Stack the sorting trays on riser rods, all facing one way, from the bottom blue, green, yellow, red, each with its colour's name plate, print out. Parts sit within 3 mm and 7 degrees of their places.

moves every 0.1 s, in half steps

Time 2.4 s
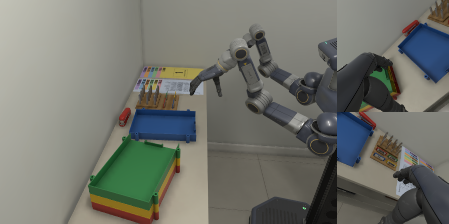C532 R587655615500600500404500528096t515488623i521606624m504606625r487607622l472604602e650664638 L541643518500600500596500472096t515512623i521394624m504394625r487393622l472396602e602657522

R502498498 L502500498
hold
Li501500500r500511501l500502501
Li502500500m501500500r500542494l502524507
Li502500500m502500500r502563467l506554496
Lr503550448l507561468
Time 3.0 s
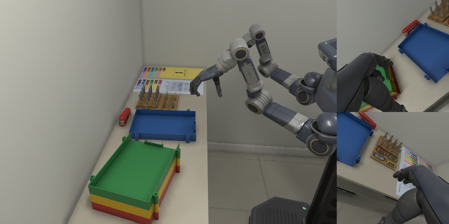C532 R587655615500600500404500528096t515488623i521606624m504606625r487607622l472604602e650664638 L541643518500600500596500472096t515512623i523395624m505394625r488438613l474424609e602657522

Ll505538455
Ll501511465
Ll500500486
Lr500500495l501500495
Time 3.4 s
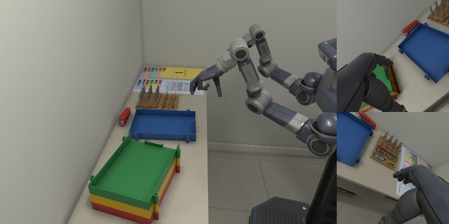C532 R587655615500600500404500528096t515488623i521606624m504606625r487607622l472604602e650664638 L541643518500600500596500472096t515512623i523394624m506394625r490460571l478462563e602657522

Ll501499497
Ri501500500r500489501l500498501 Ll500499497
Ri502500500m501500500r500458494l502476507 Ll500499499
Ri502500500m502500500r502437467l506446496
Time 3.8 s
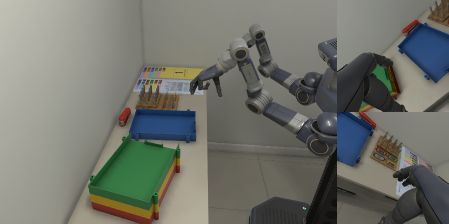C532 R587655615500600500404500528096t515488623i522605624m504606625r487589622l472597606e650664638 L541643518500600500596500472096t515512623i523394624m506394625r490460566l479461560e602657522

Rm502500500r503450448l507439468
Rl505462455
Rl501489465
Rl500500486
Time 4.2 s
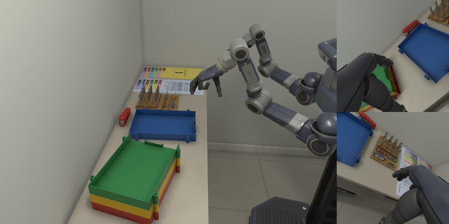C532 R587655615500600500404500528096t515488623i523606624m506606625r490540571l479538566e650664638 L541643518500600500596500472096t515512623i523394624m506394625r490460566l479461560e602657522

Rr500501495l501500495
R502496498l501501497 L502496498
R502490498l500501497e498492500 L502488498e500490498
R501480496l500501499e498482500 L501480496e498482500
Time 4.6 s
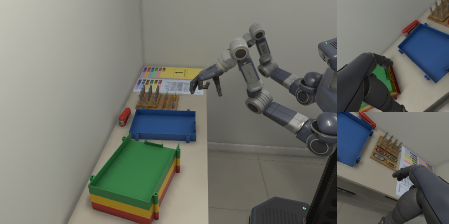C532 R587654615500600500404500528096t515488623i523606624m506606625r490540567l479539560e649663638 L541642518500600500596500472096t515512623i523394624m506394625r490460566l479461560e602656522

R501470496e498472500 L503470495e498472500
R504462497e500464500 L503464495e500466500
R504454497e500458498 L502456498e500458498
R502446498e497450496 L502448498e499450496
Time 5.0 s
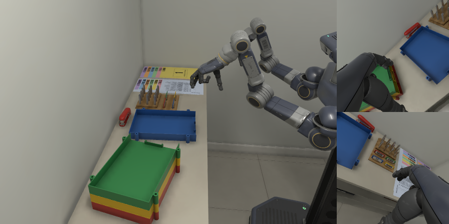C532 R587646615500600500404500528096t515488623i523606624m506606625r490541566l479539560e650655638 L541635518500600500596500472096t515512623i523394624m506394625r490460566l479461560e602648522

R501446496e495450497 L502446498e499450494
R501456496e498460498 L502456498e498458498
R502458498e498460500 L502458498e498460500
R502458498e500458500 L502458498e500458500
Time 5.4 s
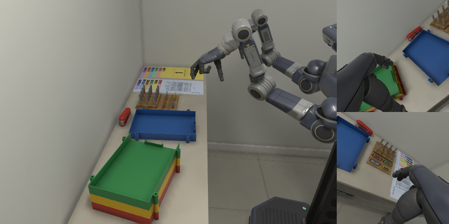C532 R587636615500600500404500528096t515488623i523606624m506606625r490541566l479539560e649645638 L541624518500600500596500472096t515512623i523394624m506394625r490460566l479461560e602637521

R502460498e500462500 L502460498e500462500
R502458498e498462498 L503460495e498462498
R502458498e498462498 L503460495e498462498
R501460496e500462500 L501462496e500462500
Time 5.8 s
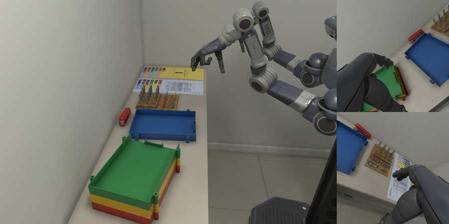C532 R587627615500600500404500528096t515488623i523606624m506606625r490541566l479539560e649636638 L541615518500600500596500472096t515512623i523394624m506394625r490460566l479461560e602629521

R502462498e500464500 L502462498e500464500
R504462497e498464500 L502462498e498464500
R504460497e498462500 L502460498e498462500
R501454496e498456498 L502454498e500456498
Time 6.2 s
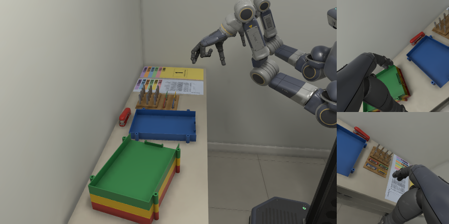C532 R587618615500600500404500528096t515488623i523606624m506606625r490541566l479539560e649628638 L541607518500600500596500472096t515512623i523394624m506394625r490460566l479461560e602620522

R502456498e498458498 L504456497e500458498
R502460498e498462500 L503462495e498464500
R502458498e498460500 L501460496e498462500
R501456496e498458500 L502456498e500456500
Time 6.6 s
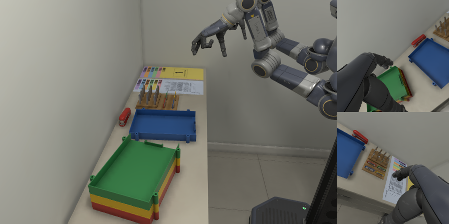C532 R587609615500600500404500528096t515488623i523606624m506606625r490541566l479539560e649618638 L541598518500600500596500472096t515512623i523394624m506394625r490460566l479461560e602611522

R501454496e498456498 L502454498e500454498
R503458495e500460500 L502458498e498460498
R504456497e500458500 L501458496e498460498
R502456498e498458500 L503458495e498458500
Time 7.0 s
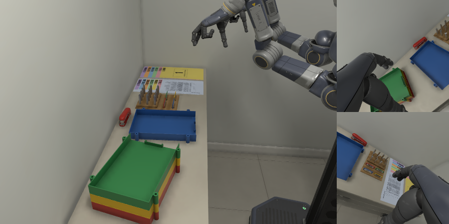C532 R587600615500600500404500528096t515488623i523606624m506606625r490541566l479539560e649609638 L541588518500600500596500472096t515512623i523394624m506394625r490460566l479461560e602602522

R502460498e498462500 L503462495e500462502
R501470496e500470502 L502470498e499470504
R502480498e500480502 L502478498e498480500
R502490498 Le498490498
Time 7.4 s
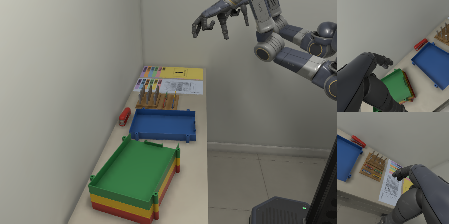C532 R587593615500600500404500528096t515488623i523606624m506606625r490541566l479539560e650602638 L541581518500600500596500472096t515512623i523394624m506394625r490460566l479461560e602595522

hold
hold
hold
hold
hold
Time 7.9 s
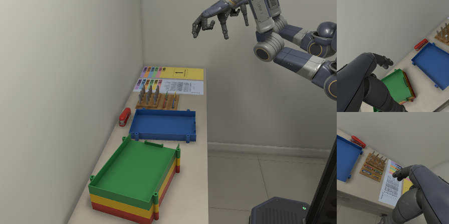C532 R587593615500600500404500528096t515488623i523606624m506606625r490541566l479539560e650602638 L541581518500600500596500472096t515512623i523394624m506394625r490460566l479461560e602595522

B505499502
B513499505
B522498508
B529497511
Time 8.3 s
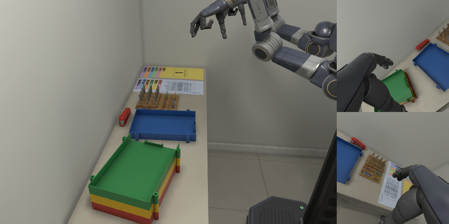C532 R582592615500600500404500527096t515488623i523606624m506606625r490541566l479539560e643602639 L538581518500600500596500473096t515512623i523394624m506394625r490460566l479461560e597595523

B536496514
B541496517
B546496518
B549496519
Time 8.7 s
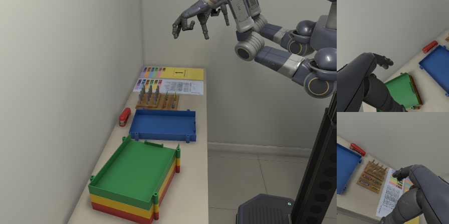C532 R559593617500600500403500522096t515488623i523606624m506606625r490541566l479539560e621602643 L520581517500600500597500478096t515512623i523394624m506394625r490460566l479461560e581595525

B551496519
L502498496 B550496520
B549496520
B547496519
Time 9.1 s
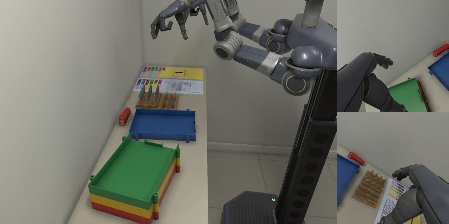C532 R532593616500600500401500516096t515488623i523606624m506606625r490541566l479539560e592602647 L499581515500600500599500484096t515512623i523394624m506394625r490460566l479461560e560594526

B543496517
R506496496 B538496514
B531497512
B524498509
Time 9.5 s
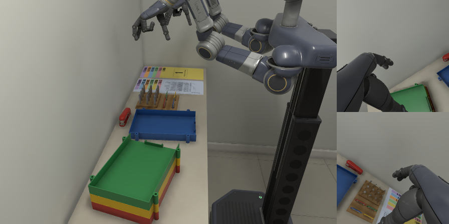C532 R512593615500600500401500512096t515488623i523606624m506606625r490541566l479539560e571602649 L483581513500600500599500488096t515512623i523394624m506394625r490460566l479461560e543594526

B516498506
B508499503
hold
hold
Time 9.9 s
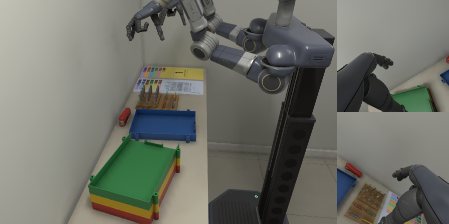C532 R507593615500600500401500511096t515488623i523606624m506606625r490541566l479539560e565602649 L480581512500600500599500489096t515512623i523394624m506394625r490460566l479461560e539594526

hold
hold
hold
R498500498 E498504
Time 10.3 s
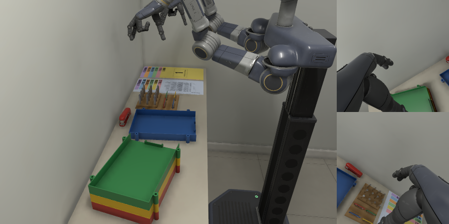C532 R508593615500600500401500511096t515488623i523606624m506606625r490541566l479539560e565602649 L480581512500600500599500489096t515512623i523394624m506394625r490460566l479461560e539594526

E492523
E482551
E473574
E471579
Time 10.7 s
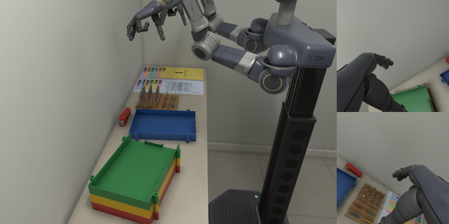C532 R508593615500600500401500511096t515488623i523606624m506606625r490541566l479539560e565602649 L480581512500600500599500489096t515512623i523394624m506394625r490460566l479461560e539594526

E478561
hold
hold
L504498498
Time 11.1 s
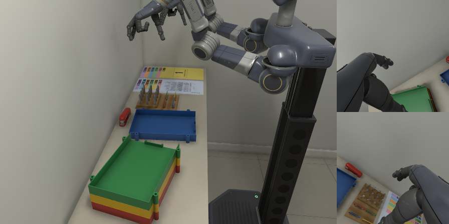C532 R507593615500600500401500511096t515488623i523606624m506606625r490541566l479539560e565602649 L480581512500600500599500489096t515512623i523394624m506394625r490460566l479461560e539594526

hold
hold
hold
R502502498t500501500i500498501m500499500 L503502494t500499500i501502501m500501500
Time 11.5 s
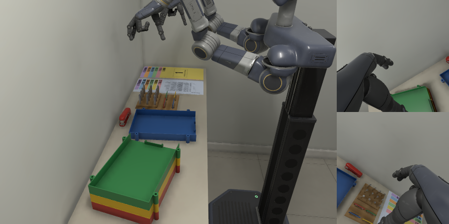C532 R508593615500600500401500511096t515488623i523606624m506606625r490541566l479539560e565602649 L480581512500600500599500489096t515512623i523394624m506394625r490460566l479461560e539594526

R502522500t500509501i500488501m500491500e518508514 L512514477500498502500t500491501i500512501m500509500e503510510
R504548502t500512501i500486501m500488500e539514530 L519528456500494502500t500488501i500514501m500512500e503520514
R505574506500500502500t500514501i501489500m500488500e557524540 L529544436500490502500t500486501i500511500m500512500e502530514
R505592508t500510500i501490499m500488500e567528543 L536552422500488504500t500489500i500510499m500512500e506528517
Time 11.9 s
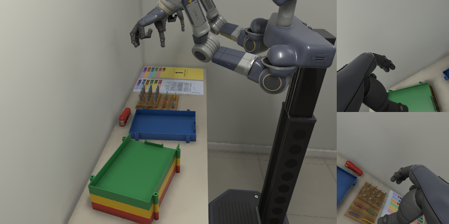C532 R507603616500600500401500511078t515500624i523591626m506595625r490541566l479539560e573605655 L483587503499600500600501493078t515500624i523408626m506405625r490460566l479461560e540598529

R505602510500502502500t500508500i500489500m500488500e562538536 L537558418500488504500t500490500i500511500m500512500e515516525
R505604510t500508500i500488500m500488500e545556523 L537560416498488502500t500487500i500512500m500512500e519502524
R503602508500500502500t500511500i500488500m500488500e534570514 L537560414498488502500t500488500i500512500m500512500e518494522
R501602508t500511500i500488500m500488500e533574507 L537560414498488502500t500489500i500512500m500512500e520480516
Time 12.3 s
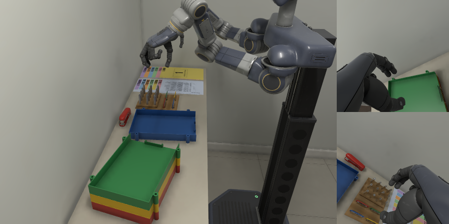C532 R508626618499600500401499511052t515511624i524577625m506580625r490541566l479539560e584616660 L491600486496600500600504503049t515485625i523423625m506421625r490460566l479461560e543600534

R503602508500500502500t500510500i500488500m500488500e532580501 L539560413498488502500t500491500i500505500m500511500e515476510
R505602508t500510500i500495500m500489500e531588493 L539560415498488504500t500492500i500505500m500505500e499492494
R505602508500502502500t500510500i500495500m500495500e533584490 L539558415498486504500t500497500m500504500e480508480
R503602508t500502499m500498499e539574488 L539560415498486502500t500501500i500501500m500501500
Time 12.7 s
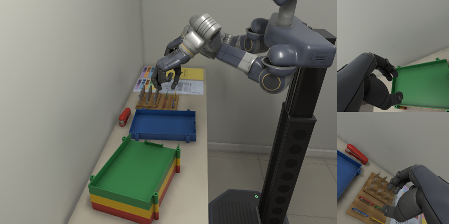C532 R508649621497600500401498512028t515524625i524567625m506566625r490541566l479539560e592634660 L499613467493600500599507512030t515476625i523431625m506430625r490460566l479461560e543597533

R503602508500500502500t501514496i499490498m500492497r500500498l500500498e543566485 L539560415498488502500t500495499i500503499m500504499r500499499l500500499
R503602508t500502500i500499500m500499500r500499500l500500499e544564481 L539560415498488504500t500498500i500501500m501500500r500499500
R503602510502502502500t501512498i499495499m500495499r500500499l500500499e542562477 L539558417498488504500t500495499i500502500m500502499r500500499
R503602510502502504500t499497502i500504501m500503502r500500501l500500501e541558473 L541558417498488504500t500501500i500499500m500499500r500500501
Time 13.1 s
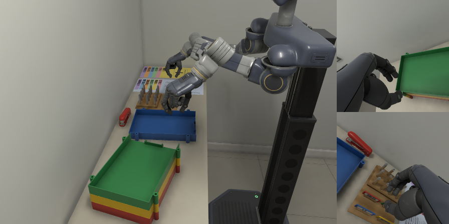C532 R508672623496600500401496512015t516532623i523562625m506563624r490540566l479539559e601648655 L507627449491600498597509521026t515474624i523432625m506432625r490460566l479461559e536600524

R505600510t500503500i500499500m500498500r500501500e539554472 L541560417498488504500i500499500
R505594508t499495502i501503501m500503501r500500501e535546472 L541560417498486502500l500500501
R503574506e524532477 L542560419500486502500
R502550502i500502500e514522484 L542558419498488504500
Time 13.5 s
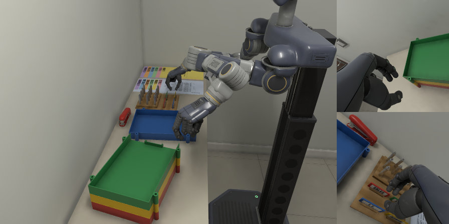C532 R509692625495600501401495513018t515530625i524563626m506564625r490540566l479539560e609658650 L516640432489599497595512531028t515475624i523432625m506432625r490460567l479461560e529603509

R502526500t500499500e505512491 L542560419498488504500
Re500504498 L542560419498488504500r500500499
L542558419498488502500
L544558421498486502500
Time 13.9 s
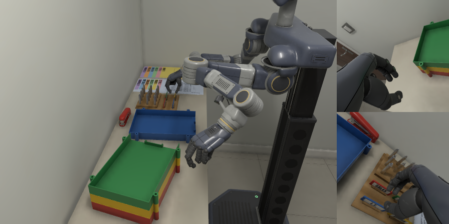C532 R509695625495600501401495513020t515529625i524564625m506565625r490540566l479539560e610660649 L524653414487599495591514539028t515475624i523432625m506432625r490460566l479461560e525609491

L542558421498488504500e500548422
L540556425496488504500e506544425
L534544442498490502500
L524530461498494502500
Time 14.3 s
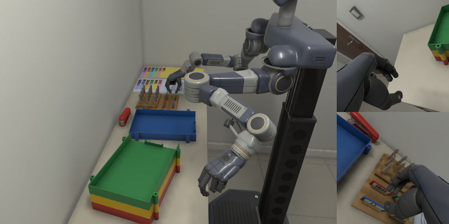C532 R509695625495600501401495513020t515529625i524564625m506565625r490540566l479539560e610660649 L532665398485599493587517546028t515475624i523432625m506432625r490460566l479461560e526617475

L512514481
hold
L502498502
hold
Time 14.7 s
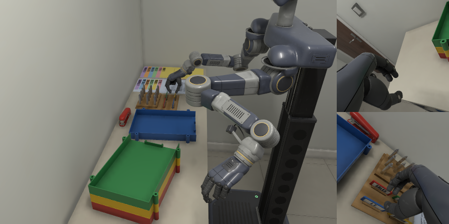C532 R509695625495600501401495513020t515529625i524564625m506565625r490540566l479539560e610660649 L534667396484598492586518547028t515475624i523432625m506432625r490460566l479461560e527618472

hold
hold
R504498500 L504498500
hold
R504498500 L504498502
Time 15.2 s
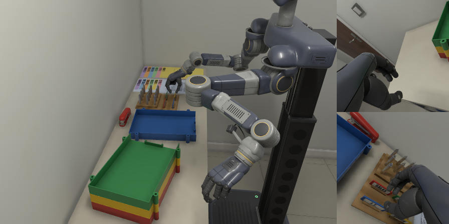C532 R509695625495600501401495513020t515529625i524564625m506565625r490540566l479539560e610660649 L534667396484598492586518547028t515475624i523432625m506432625r490460566l479461560e527618472

hold
hold
hold
R502522500
R502546500498500502500t500505500i500496500m500496500
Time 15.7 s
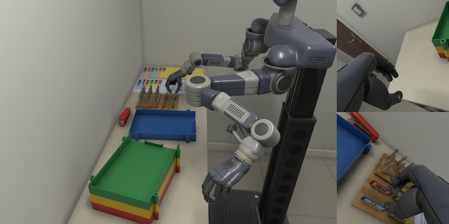C532 R509697625495600501401495513020t515529625i524564625m506565625r490540566l479539560e610660648 L534667396484598492586518547028t515475624i523432625m506432625r490460566l479461560e527618472

R502558500t500506500m500495500
R502562502i500495500m500495500e508518483
R502556500t500505500i500495500m500495500e504514485
R502544500t500505500i500495500m500495500e503512488
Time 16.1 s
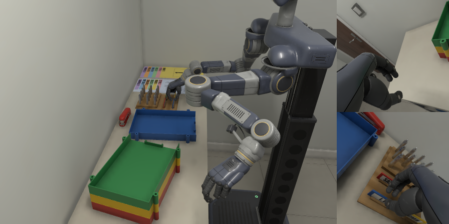C532 R509708625495600500401495513009t515535625i524559625m506560625r490540566l479539560e613665644 L534667396484598492586518547028t515475624i523432625m506432625r490460566l479461560e527618472

R502526500t500505500i500495500m500495500
Rt500505500i500495500m500495500
Rt500501500m500497500
Rt501506498i499498499m500498499r500500499
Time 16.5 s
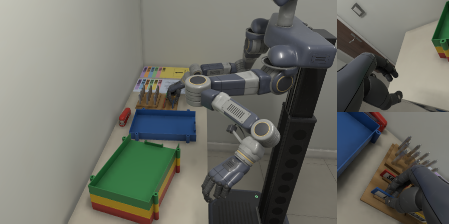C532 R509713625494600500401494513001t515538625i524554626m506554626r490540566l479539560e614666643 L534667396484598492586518547028t515475624i523432625m506432625r490460566l479461560e527618472

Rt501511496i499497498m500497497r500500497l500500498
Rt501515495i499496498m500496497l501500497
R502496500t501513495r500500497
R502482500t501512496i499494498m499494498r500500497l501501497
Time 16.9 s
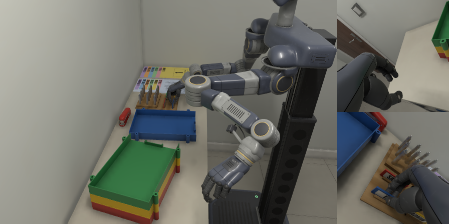C532 R509713625495600500401495513000t515540624i524555626m507555625r490540563l479539557e614666643 L534667396484598492586518547028t515475624i523432625m506432625r490460566l479461560e527618472

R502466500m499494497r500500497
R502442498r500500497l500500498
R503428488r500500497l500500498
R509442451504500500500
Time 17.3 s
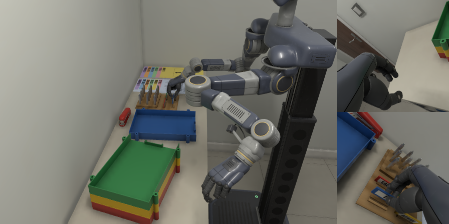C532 R509702624494600500401494513000t515540624i524555626m506555625r491540560l479540554e612663646 L534667396484598492586518547028t515475624i523432625m506432625r490460566l479461560e527618472

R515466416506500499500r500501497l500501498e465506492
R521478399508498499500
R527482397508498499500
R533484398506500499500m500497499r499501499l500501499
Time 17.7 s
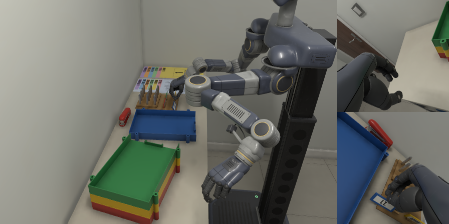C532 R513696604495600505401494512000t515545623i524553625m506552624r491541557l479541552e605666642 L534667396484598492586518547028t515475624i523432625m506432625r490460566l479461560e527618472

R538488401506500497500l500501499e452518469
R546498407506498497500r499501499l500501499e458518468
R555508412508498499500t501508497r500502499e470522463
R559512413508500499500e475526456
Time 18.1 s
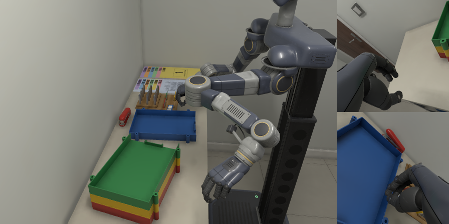C532 R521695585496599510401495511000t515545623i524553625m506552624r490542556l478542551e597671635 L534667396484598492586518547028t515475624i523432625m506432625r490460566l479461560e527618472

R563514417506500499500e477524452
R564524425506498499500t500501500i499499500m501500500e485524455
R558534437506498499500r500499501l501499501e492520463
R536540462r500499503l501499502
